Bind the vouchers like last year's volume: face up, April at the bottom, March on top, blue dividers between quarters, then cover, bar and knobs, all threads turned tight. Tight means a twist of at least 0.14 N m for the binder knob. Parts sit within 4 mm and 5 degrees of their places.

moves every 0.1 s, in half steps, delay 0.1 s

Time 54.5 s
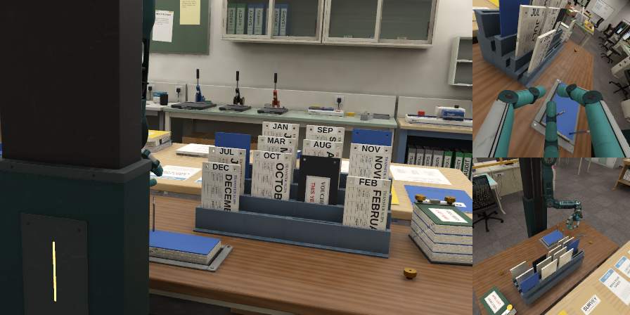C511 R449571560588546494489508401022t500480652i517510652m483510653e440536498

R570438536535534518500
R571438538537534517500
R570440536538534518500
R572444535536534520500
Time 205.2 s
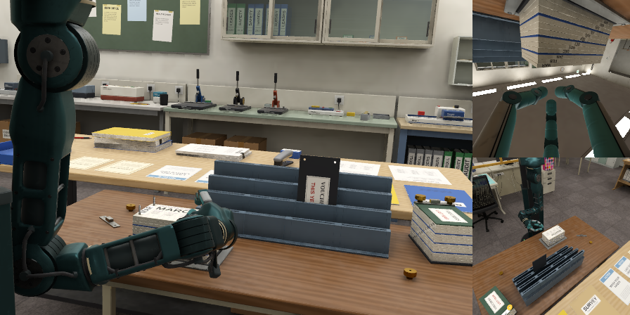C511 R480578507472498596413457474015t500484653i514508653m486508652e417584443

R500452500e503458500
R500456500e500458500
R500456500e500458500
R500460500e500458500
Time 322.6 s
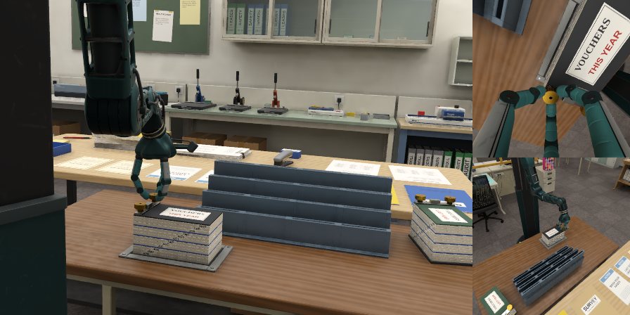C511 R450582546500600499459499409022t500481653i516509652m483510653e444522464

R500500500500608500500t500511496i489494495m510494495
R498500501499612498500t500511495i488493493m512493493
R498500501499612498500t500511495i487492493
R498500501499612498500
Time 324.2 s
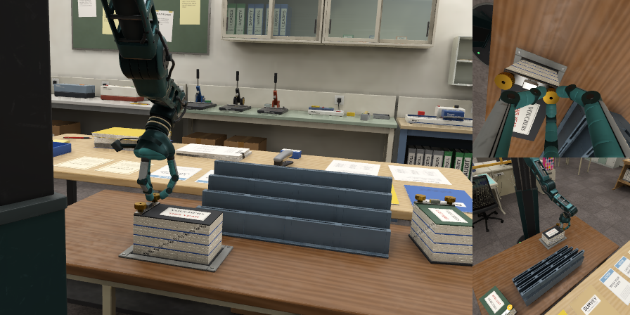C511 R449582546501600499551500586020t500482652i516509652m483510652e451499501

R504498499501612502500
R503498497501612502500
R503498497503614500500
R503498497502614499500
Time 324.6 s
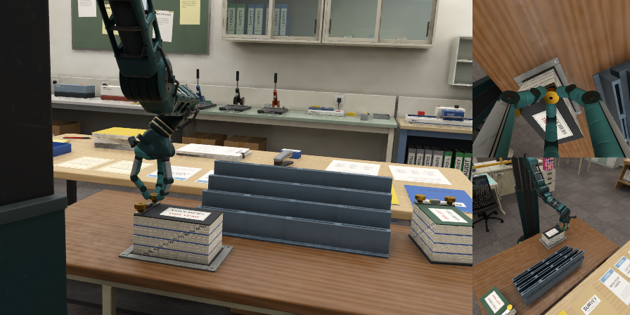C511 R449582546501600498598500522020t500482652i516509652m483510652e454510488

R502498496502614499500
R502498496503612500500
R502498496503612500500
R500498497502610499500
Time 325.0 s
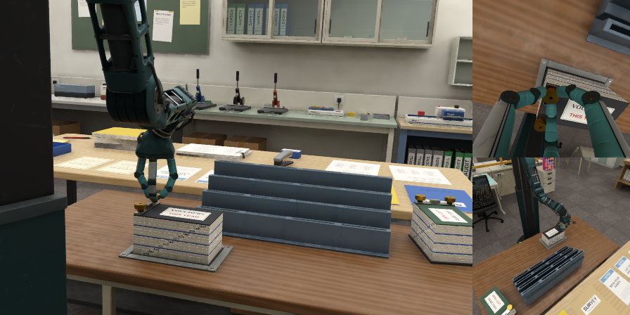C511 R450582546500600498582499443020t500482652i516509652m483510652e451518472

R500498497502604499500
R499498498503576497500
R499498498504536499500
hold
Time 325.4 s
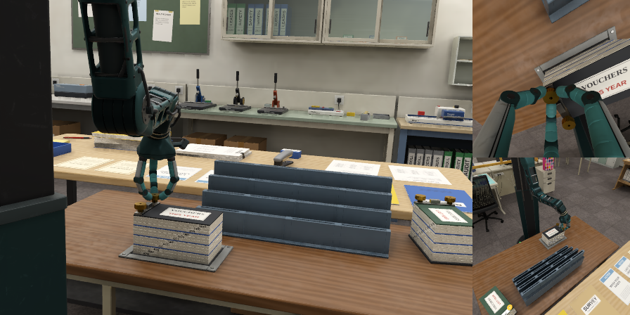C511 R450582546500600498525499403020t500482652i516509652m483510652e447522464

hold
R499498498499504498500t500508497i491494496m508494496
R499498498499506498500t500502499i497498499m503498499
R499498498500504500500t500499500i501500500m499500500
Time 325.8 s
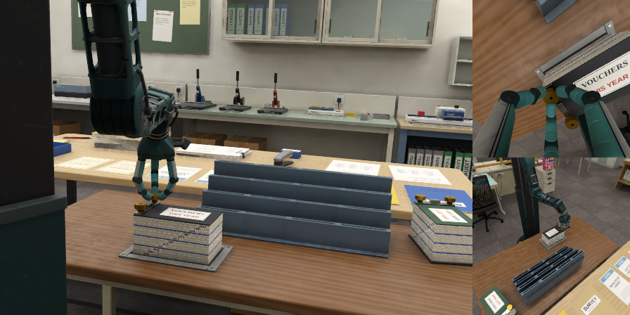C511 R450582546500600499519499402020t500482652i516509652m483510652e447522463

Rt500499500i501501500m499501500
R500496500t500498500i501501500m498501500
R500496500500494500500t500498500i502501500m498501500
R500496500500458500500t500494499i505503499m495503500
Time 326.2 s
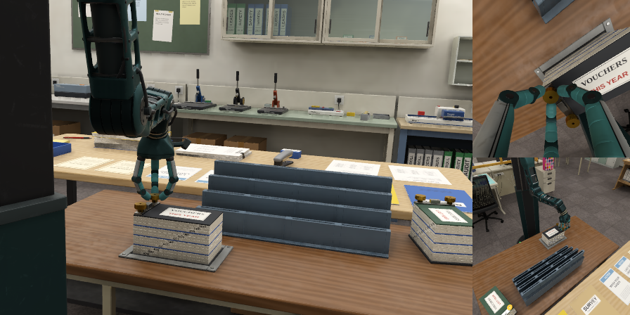C511 R450582546500600499518499402025t500479653i518510653m482511652e447522463

R500498500500420500500m497502500
R501500502501398502500i504502500
R501500502500392503500t500499500m499501500
R503498503500388503500
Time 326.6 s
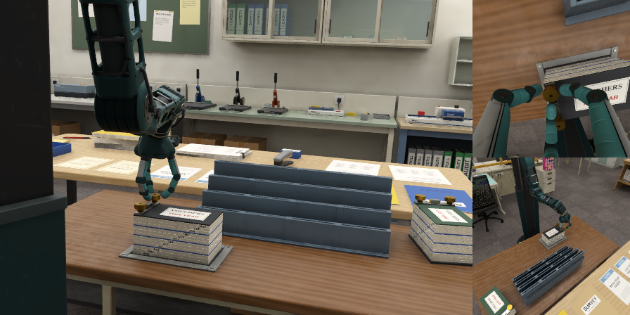C511 R449582546501600499562499422035t500474652i522513652m478513652e449520467

R501498502498388501500
R501500502498388501500
R500500500498388501500
R500498500498388501500
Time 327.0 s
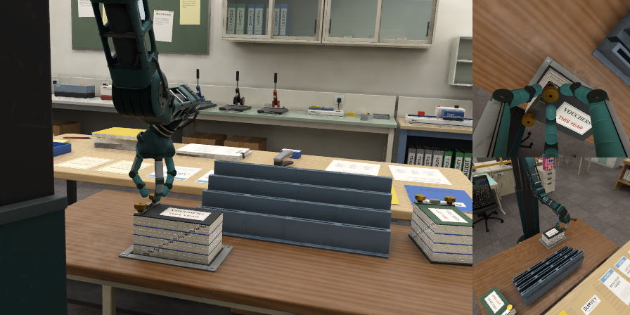C511 R450582546501600499600499493036t500474652i523513652m477513652e453514481

R500498500498388501500
R498500501498388501500
R498500501498388501500
R500498500500388500500
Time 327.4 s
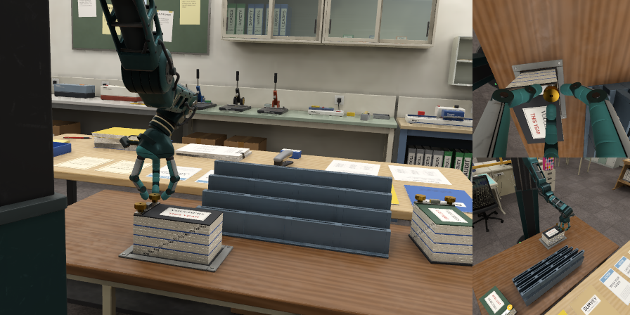C511 R450582546500600500573500569036t500474652i523513652m477513652e453504496

R500498500500388500500
R497500500500388500500
R498498501500388500500
R500500500500388500500
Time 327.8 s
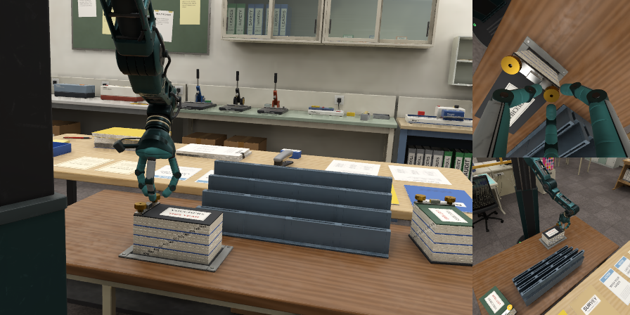C511 R450582546500600500498500600036t500474652i523513652m477513652e447497504

R500500500500388500500
R497500500500388500500
R499502498500388500500
R499502498503388500500
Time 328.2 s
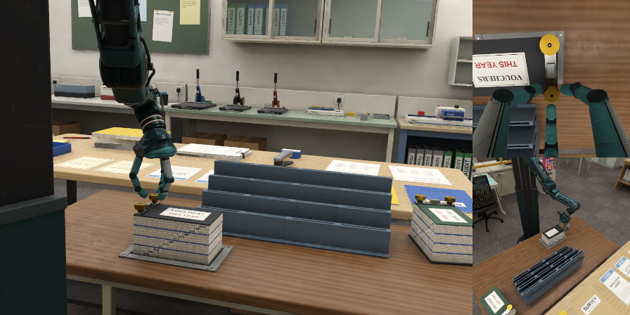C511 R450581546499600499425500566036t500474652i523513652m477513652e441505495

R500500500503388500500
R500500500501388502500
R500500497500388500500
R500502497501388502500
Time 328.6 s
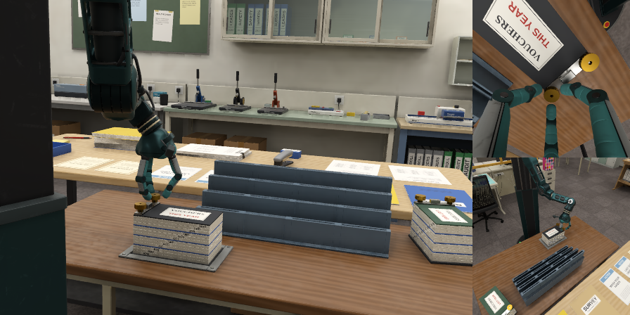C511 R450581546499600499401499489036t500474652i523513652m477513652e440515480

R500502500501390502500
R500500500503392503500
R500500500503396503500
R501500502504424502500
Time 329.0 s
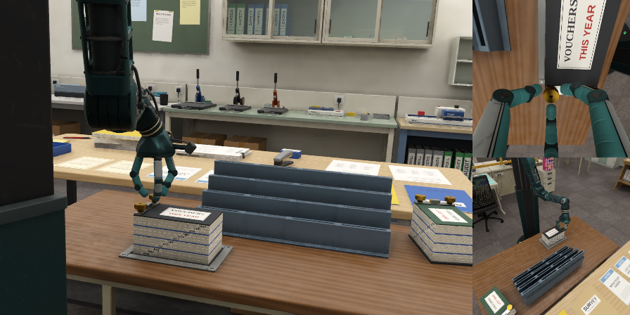C511 R450582546500600498440498420036t500474652i523513652m477513652e443521467

R501500502503466500500
R500500500
hold
R499500498500500500500
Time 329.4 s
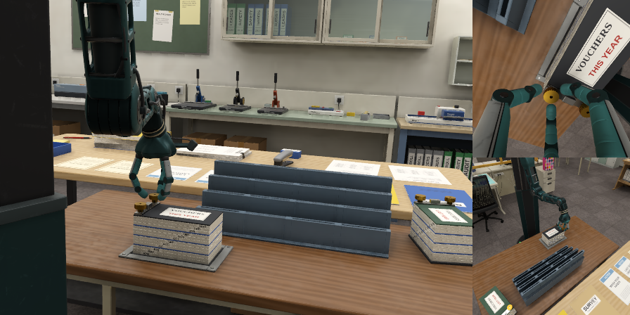C511 R450581546500600499470499405036t500474652i523513652m477513652e444522464

Rt500504500i496498500m503498500
R500504500
Rt500504500i496498500
R500504500t500504500i496498500m503498500
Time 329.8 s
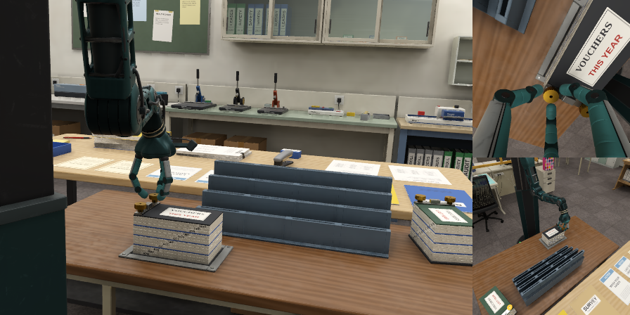C511 R450582546500600499470499405031t500477652i521512652m479512652e444522463

Rt500504500i496498500m503498500
Rt500504500i496498500m503498500
Rt500499500i496497500m504498500
Rt500502499i497498499m502499499
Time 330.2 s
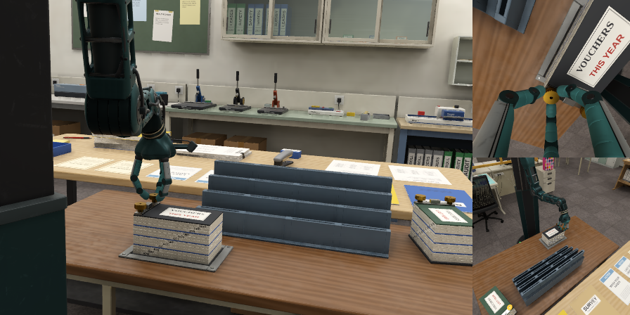C511 R450582546500600499470500405023t500480653i517510653m482510652e444522463

R500500500498526501500t500506497i492496496m507496496
R500500500500566500500t500511496i488493493m512493494
R500500500500594500500t500512495i487492492m513492493
R498500501499606498500i488493493
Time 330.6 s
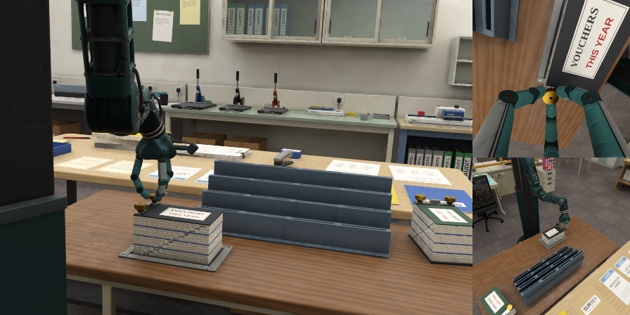C511 R450582546500600499442499418021t500481652i515509652m483510652e444521465

R498498501499610498500
R498498501500612497500
R500498503500612497500
R500498503499612498500
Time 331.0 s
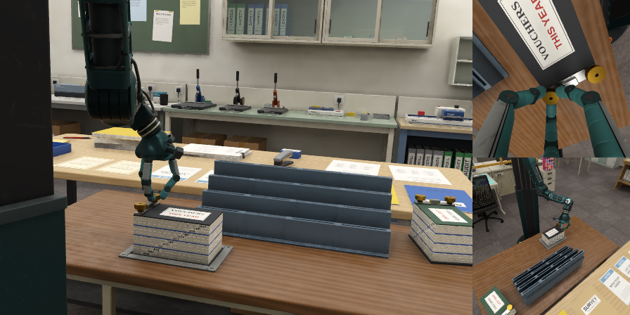C511 R450583546500600500401500485020t500481652i515509652m483510652e440517476

R500498503499612498500
R500498503497612500500
R503498503498612501500
R503498503500612500500
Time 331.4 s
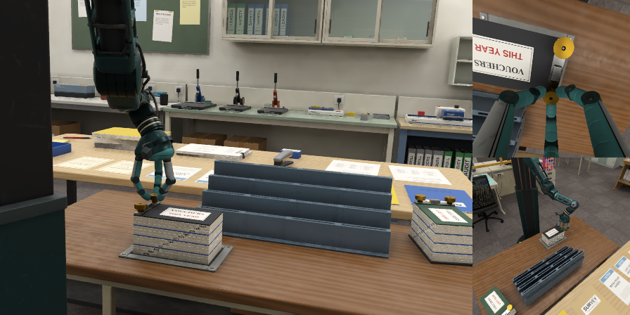C511 R449583546500600500422501563020t500481652i515509652m483510652e440507492

R503498503500614500500
R503498503498614501500
R504498502498612501500
R503498500500612500500
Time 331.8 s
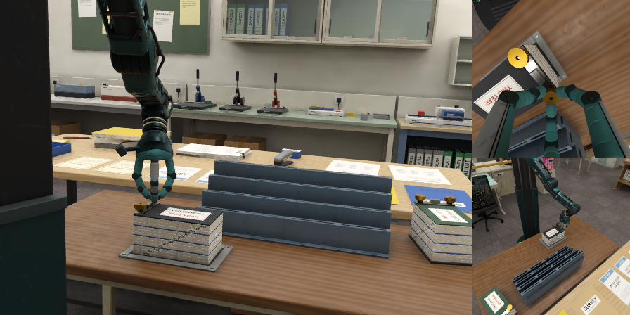C511 R449583546501600499493501600020t500481652i515509652m483510652e445496504

R503498500501614502500
R504498499501614502500
R504498499501612502500
R504498499501612502500
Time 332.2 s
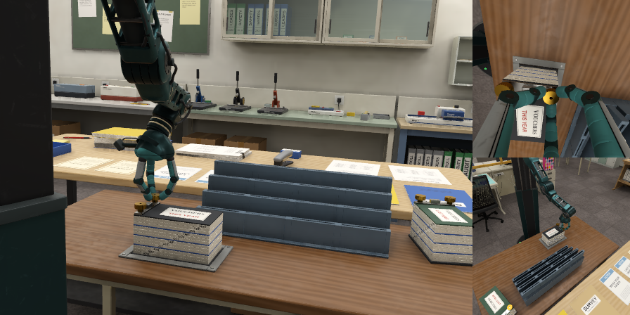C511 R449583546501600499569500573020t500481652i515509652m483510652e452501499

R503498497501614502500
R503498497503614500500
R502498496503612500500
R502498496503612500500m512492494
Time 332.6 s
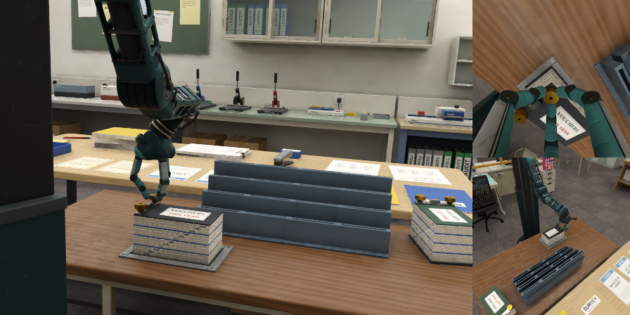C511 R450583546501600499600499499020t500481652i515509652m483510652e454512485

R500498497500612500500m512492494
R500498497502612499500m512492494
R500498497502610499500m512492494
R499498496504608499500m512491493
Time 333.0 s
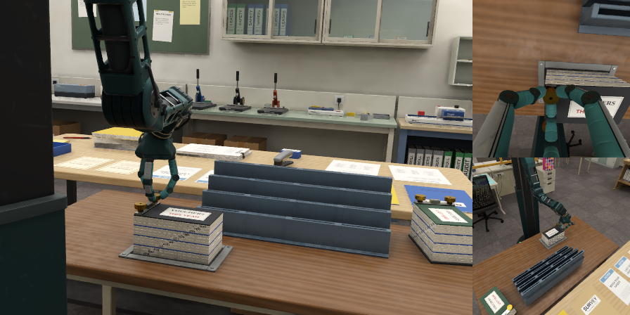C511 R450583546500600498567498426020t500481652i515509652m483510652e450519471

R499498498504592499500m512491493
R499496498503552500500m512491493
Rm512491493
R498498501502502499500m512491493
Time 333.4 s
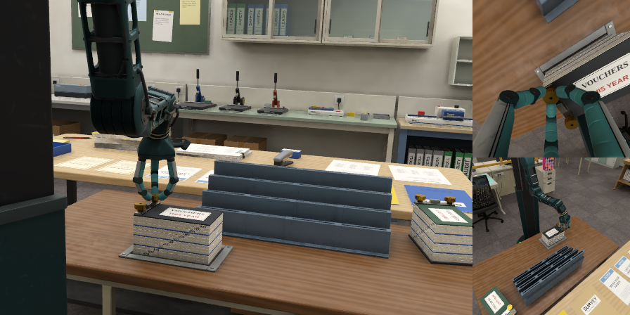C511 R450583546499600499521499402020t500481652i515509652m483510652e447522464

Rm512491493
Rm512491493
Rt500506497i492495496m508494496
R500498500500504500500t500502499i498499499m502499499
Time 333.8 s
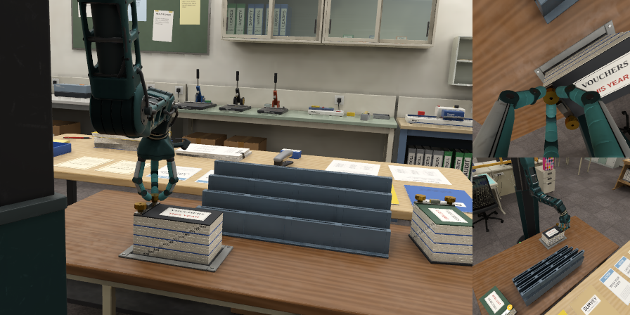C511 R450583546500600499521499402020t500482652i515509652m483510652e447522463

R499498498500508500500t500499500i501500500m499500500
Rt500499500i501501500m499501500
R499498498t500498500i501501500m499501500
R500496500t500497500i502501500m498501500
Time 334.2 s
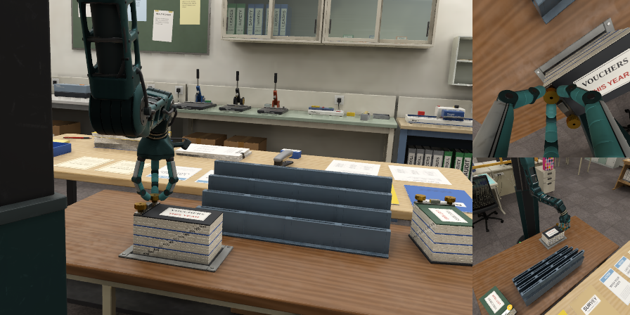C511 R450582546500600500517500402024t500480652i517510652m481511652e447522463

R500496500500488500500t500495500i505503500m496502500
R500498500500450500500i505503500
R502500499498414501500t500497500
R503500500498396501500
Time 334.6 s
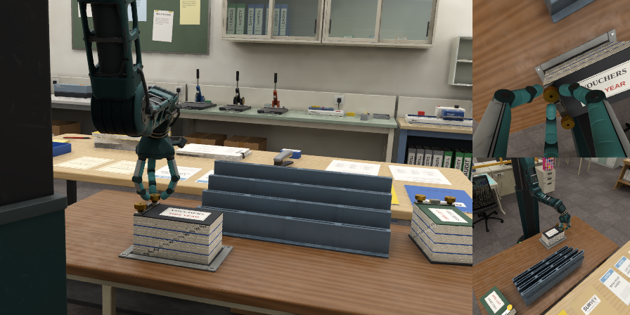C511 R449582546500600499541499409033t500475652i522512652m478513652e447522464

R501500502501390502500t500499500
R501500502501388502500
R501498502498388501500
R501498502498388501500
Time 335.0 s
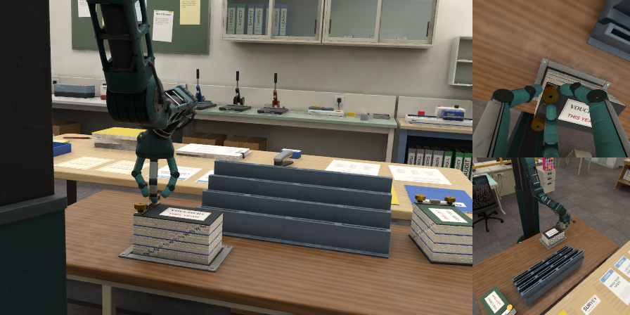C511 R450582546501600500594499466035t500474652i523513652m478513652e452518474

R498500501498388501500
R498500501498388501500
R500498500498388501500
R500498500498388501500
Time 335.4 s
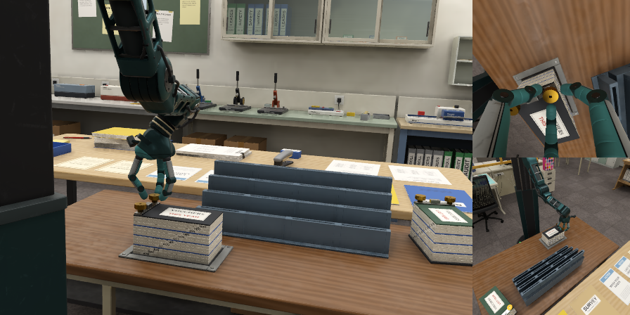C511 R450582546500600500588500547035t500474652i523513652m478513652e454509490

R500500500498388501500
R500498500500388500500
R499498498500388500500
R497500500499388498500
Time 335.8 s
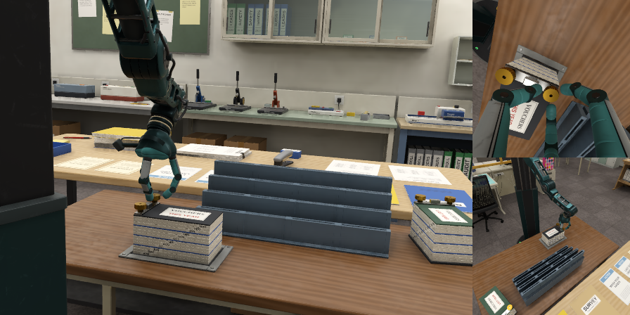C511 R450582546499600500525500597035t500474652i523513652m478513652e450498502

R498500501500388500500
R500500503500388500500
R500500500500390500500
R499500498502388499500
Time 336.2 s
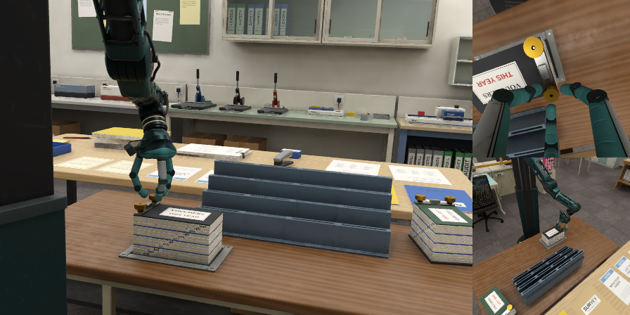C511 R450582546499600499445501584035t500474652i523513652m478513652e443500501

R499502498503388500500
R499502498501388502500
R500500500500388500500
R500500500502388499500
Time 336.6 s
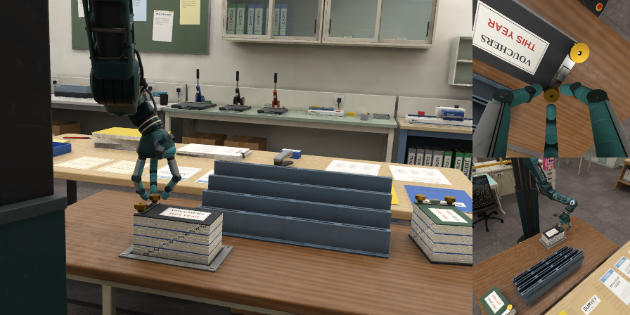C511 R449582546499600498401499517035t500474652i523513652m478513652e440511487

R502500499503388500500
R500500497501388502500
R500500497501390502500
R500500500501392502500
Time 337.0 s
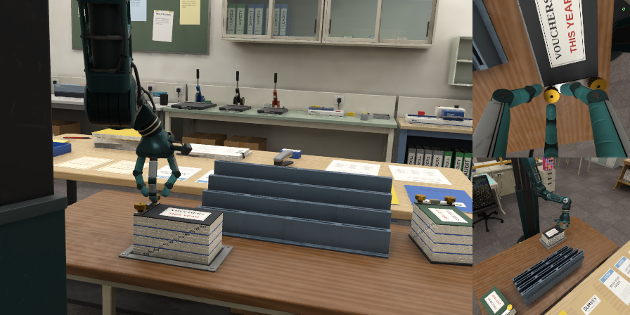C511 R450582546500600498421499438035t500474652i523513652m478513652e441519472

R500502500501398502500
R501500502503432503500
R501500502503472503500
hold
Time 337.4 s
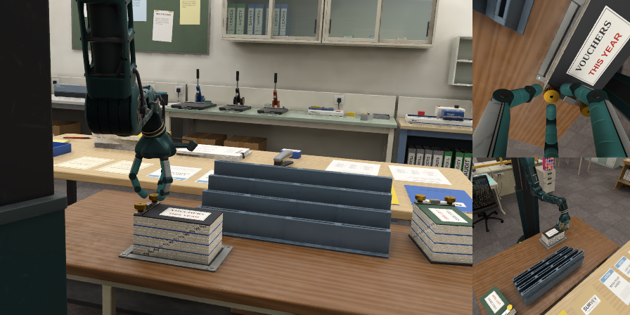C511 R450581546500600499470499405035t500474652i523513652m478513652e444522464

hold
R499502498t500501500i499499500m501500500
R499504498t500504500i496498500m504498500
hold
R500502500t500504500i496497500m504498500
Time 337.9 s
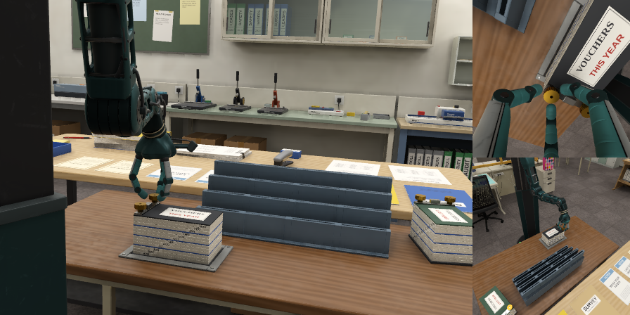C511 R450582546500600499470499404033t500475652i522513652m478513652e445522463

Rt500504500i496497500m504498500
Rt500504500i496497500m504498500
Rt500504500i496497500m499500500
R500500500499508498500t500501500i499499499m501499499
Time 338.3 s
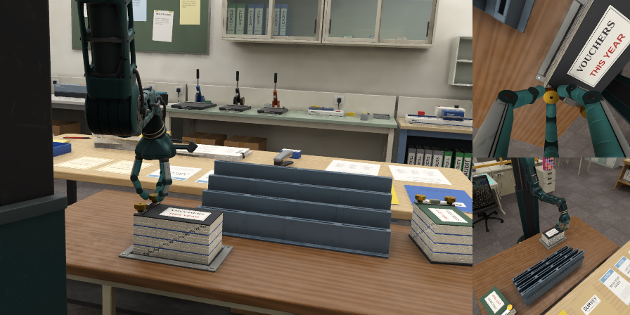C511 R449582546500600499470499405024t500480652i517510653m482510653e445522463

R500502500499542498500t500504498i494496497m507496497
R500502500500578500500t500505497i492495495m509495496
R500500500500600500500t500507497i491495496m509495496
R500500500499608498500t500508497i490494495m510494496
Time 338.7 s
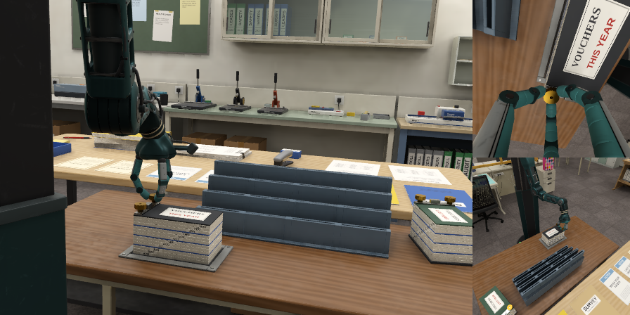C511 R450583546499600499444499417022t500481652i516509652m483510652e443521466

R500500500500612497500t500509497i489494495m511494495
R500500500500612497500t500509496i487493494m512493494
R500500500499612498500t500510495i487492493m513493493
R500500500499612498500
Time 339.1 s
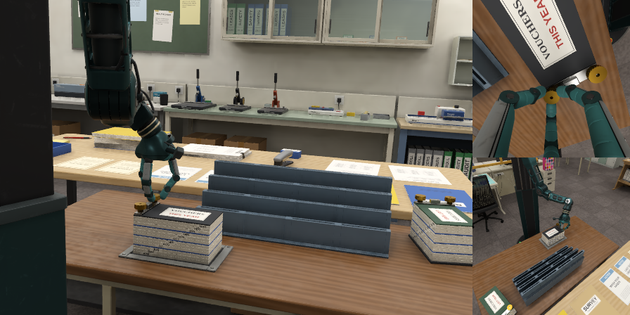C511 R450583546500600500401500484021t500481652i516509652m483510652e440516478

R500498503499612498500m512493494
R500498503500610500500
R501498502500610500500
R501498502500612500500
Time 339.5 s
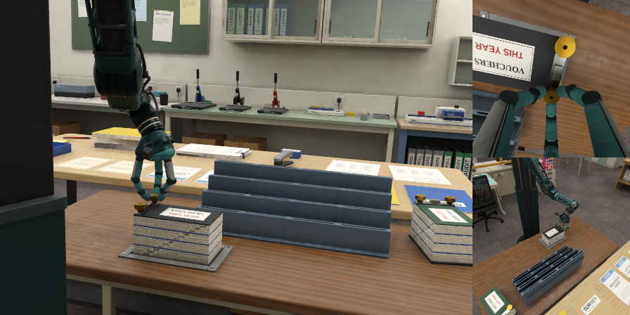C511 R450583546500600500421500562020t500481652i516509652m484509652e440506494

R501498502500612500500
R501498502500612500500
R501498502500612500500
R501498502501612502500
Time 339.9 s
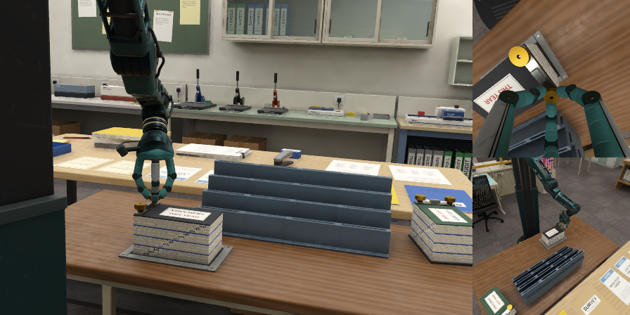C511 R449583546501600499492501600020t500482652i516509652m484509652e446496504

R501498502501612502500
R503498503503612500500
R503500503503612500500
R501498502503614500500
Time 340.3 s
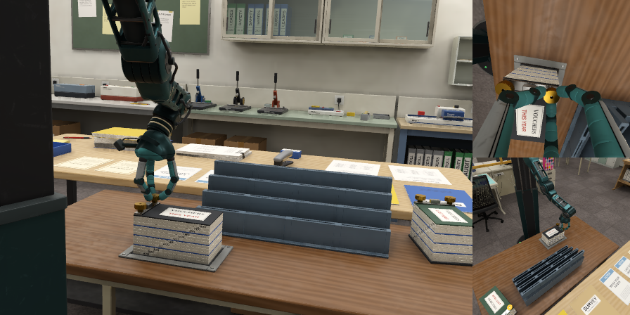C511 R449583546501600498567501574020t500481652i516509652m484509652e453502498

R501498502503614500500
R501498502503612500500
R503498500503612500500
R503498500503614497500
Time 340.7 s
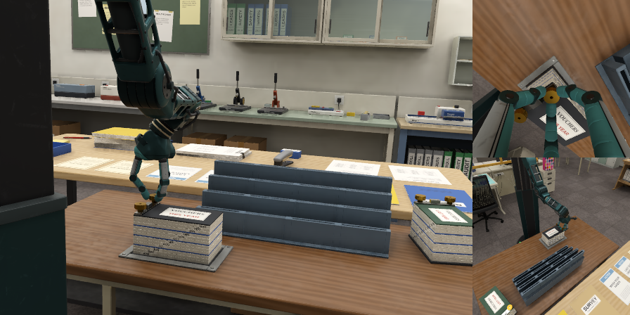C511 R449583546500600498600500501020t500481652i516509652m484509652e454513484

R503498500503614497500
R503498500503612497500
R503498500503610497500
R502498499503606497500
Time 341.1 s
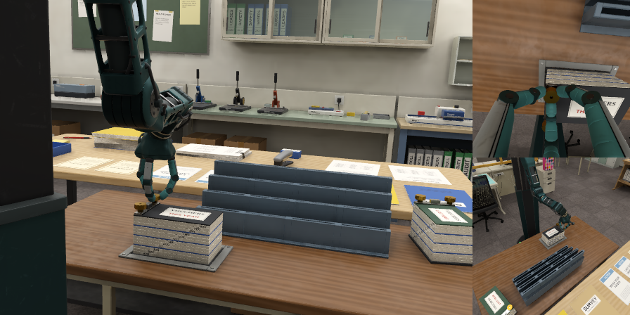C511 R449583546500600497569498427020t500481652i516509652m484509652e450520470

R503498500506576498500
R501498502506536498500
hold
Rt500507497i491494495m507496496
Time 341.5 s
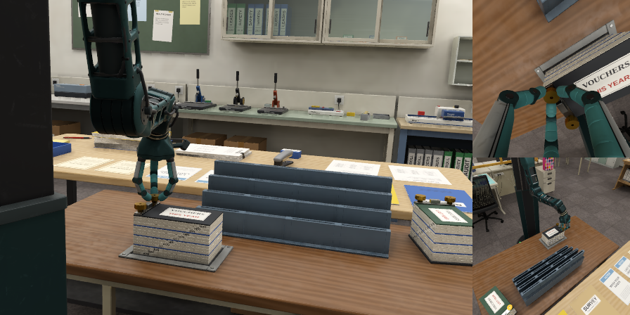C511 R449583546499600499521499402020t500481652i516509652m484509652e447522464

Ri491494495
Ri491494495
Ri491494495
R503496500500500500500
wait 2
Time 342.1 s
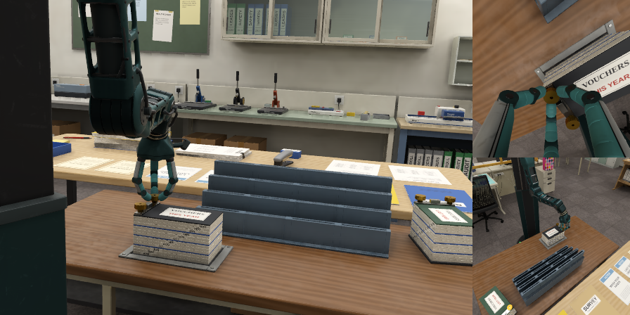C511 R450583546500600499521499402021t500481652i516509652m483510652e447522463

R502496499500504500500t500505498i493495497m506496498
R502496499500506500500t500501499i498499499m502499499
R502496499500506500500t500499500i501500500m499500500
Rt500499500i501501500m499501500
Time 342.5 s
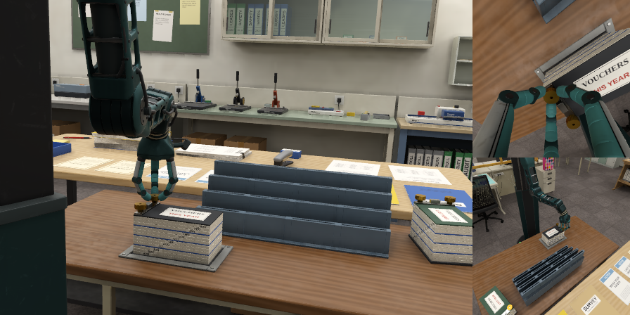C511 R450582546500600499518499402023t500480652i516509652m482510652e447522463

R500498500t500498500i502501500m499501500
R500498500500492500500t500498500i502501500m498501500
R500498500500458500500t500496500i504502500m497502499
R500498500500420500500
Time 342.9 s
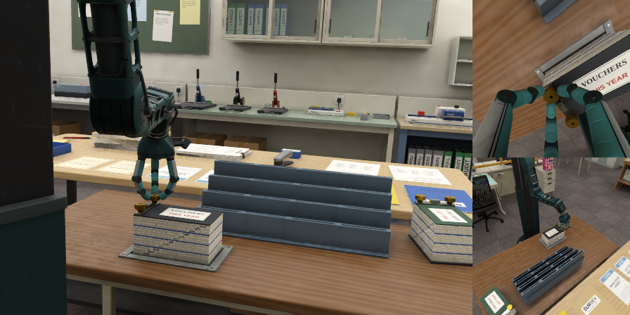C511 R450582546500600499523499403027t500478652i518511652m480511652e447522463

R500500500498398501500t500497500i504502500m498501500
R500500500498390501500
R501500502500388503500t500499500
R501500502500388503500
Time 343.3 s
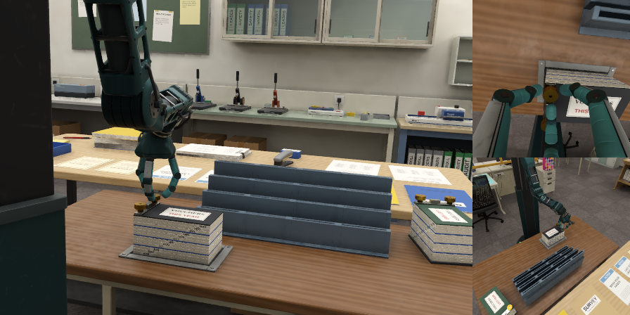C511 R450582546501600499583499444034t500475652i522513652m478513652e450519470

R501500502500388503500t500499500
R500498500498388501500
R500498500498388501500
R500500500498388501500
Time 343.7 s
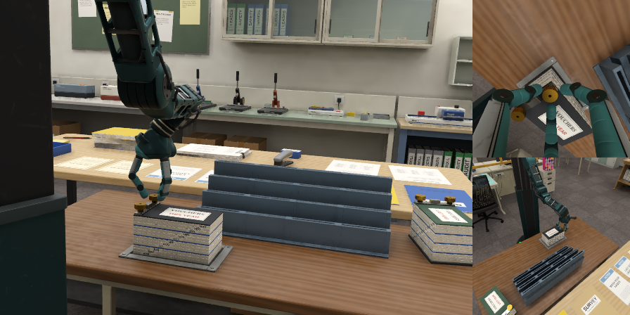C511 R450582546500600500597500523035t500474652i523513652m478513652e454512485

R500500500498388501500
R497498500500388500500
R497498500500388500500
R499500498500388500500
